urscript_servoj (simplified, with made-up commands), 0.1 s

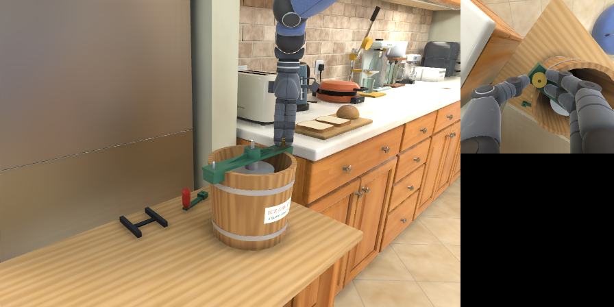R joints -4 140 -35 97 -44 45 0, 477 -855 244, -1 1 -100, -21 98 1, 27, tips 0 -26 176, 15 24 178, -15 25 178. Torso joints 492. Base. Camera 290 38 513, 34 -88 -34, -93 -37 2
servoj([-0.0642, 2.4483, -0.6112, 1.7007, -0.7671, 0.7918, -0.0047])
rq_move(209)
set_thumb([0.000, -0.026, 0.176])
set_index([0.015, 0.024, 0.178])
set_middle([-0.015, 0.025, 0.178])
set_torso([0.492])
set_base([0.000, 0.000, 0.0000])

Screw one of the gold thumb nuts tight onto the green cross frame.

servoj([-0.0980, 2.5017, -0.6686, 1.7186, -0.6298, 0.8104, -0.3842])
set_index([0.015, 0.024, 0.177])
